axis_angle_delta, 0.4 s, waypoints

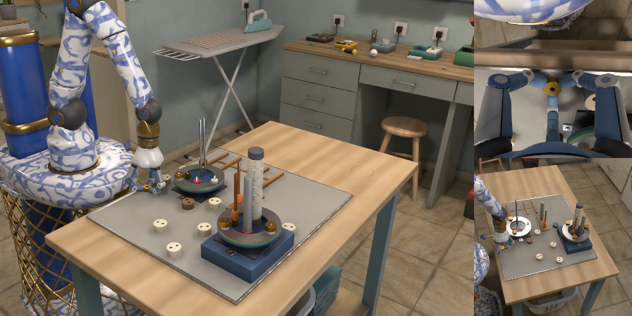R 309 69 837, -4 -8 -100, 51 86 -9, 21, tips 0 -18 132, 16 9 131, -16 9 131. Base. Camera 1228 -717 1538, -53 72 -45, 80 60 1

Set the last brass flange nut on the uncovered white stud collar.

position: 0.2 0.0 2.4; rotation: -0.02 -0.02 -1.00 1.0; gripper: 0.6; thumb: 0.0 0.5 -0.2; index: -0.5 -0.3 -0.3; middle: 0.6 -0.4 -0.3
base: 0.0 0.0 0.0
